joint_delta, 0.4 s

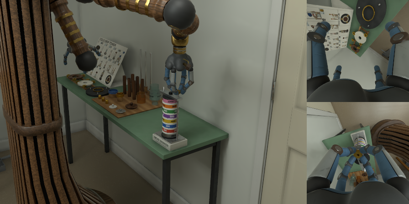R joints 74 85 -117 128 69 -73 -61, 478 -348 303, 0 0 -100, -49 87 0, 24, tips 0 -21 179, 22 0 179, 0 22 179, -22 0 178. L joints -63 31 132 132 -5 -78 -10, 395 581 246, 39 42 -82, -23 -82 -53, 195, tips 0 110 179, 110 0 179, 0 -110 179, -110 0 179. Torso joints 535. Base. Camera -574 -1757 951, 50 78 -37, 84 -54 0

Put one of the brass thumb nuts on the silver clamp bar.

R499495494497492502501485t500511494i486500492m501485493r513499493 B500500500
